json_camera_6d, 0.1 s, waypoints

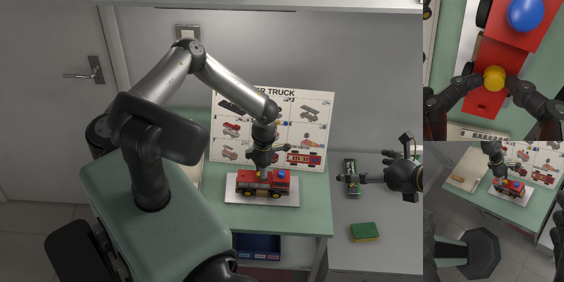R 366 68 1142, -49 -6 87, 86 -23 47, 126, tips 0 -75 145, 23 74 147, 0 74 147, -23 74 147. L 164 109 1648, 2 63 78, 14 77 -62, 21, tips 0 21 145, 23 -78 145, 0 -18 146, -23 -77 145. Base. Camera 1443, -3 -64 -77
{"right": {"position": [0.366, 0.068, 1.142], "rotation": [-0.167, -0.972, -0.165, 0.856, -0.226, 0.466], "gripper": 0.126, "thumb": [0.000, -0.075, 0.145], "index": [0.023, 0.074, 0.147], "middle": [0.000, 0.074, 0.147], "ring": [-0.023, 0.074, 0.147]}, "left": {"position": [0.164, 0.109, 1.648], "rotation": [0.989, -0.124, 0.074, 0.143, 0.768, -0.625], "gripper": 0.021, "thumb": [0.000, 0.021, 0.145], "index": [0.023, -0.078, 0.145], "middle": [0.000, -0.018, 0.146], "ring": [-0.023, -0.077, 0.145]}, "base": [0.000, 0.000, 0.000]}

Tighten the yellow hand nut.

{"right": {"position": [0.366, 0.067, 1.143], "rotation": [-0.168, -0.972, -0.165, 0.856, -0.227, 0.465], "gripper": 0.126, "thumb": [0.000, -0.075, 0.145], "index": [0.023, 0.074, 0.147], "middle": [0.000, 0.074, 0.147], "ring": [-0.023, 0.074, 0.147]}, "left": {"position": [0.163, 0.108, 1.648], "rotation": [0.996, -0.075, 0.037, 0.082, 0.775, -0.626], "gripper": 0.013, "thumb": [0.000, 0.020, 0.144], "index": [0.023, -0.078, 0.145], "middle": [0.000, -0.016, 0.146], "ring": [-0.023, -0.077, 0.145]}, "base": [0.000, 0.000, 0.000]}
